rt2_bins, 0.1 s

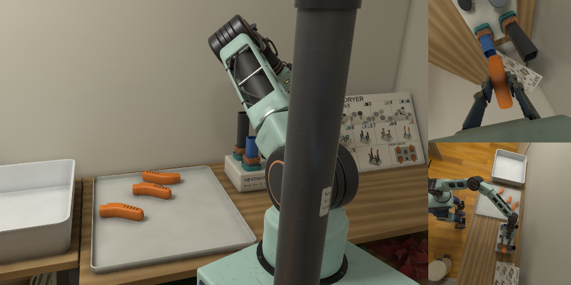R 518 -528 274, -19 -67 -72, 92 -37 10, 35. Base. Camera -317 415 608, 77 -52 -35, -56 -83 1

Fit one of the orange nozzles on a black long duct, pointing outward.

0 129 128 130 127 117 119 255 128 128 128
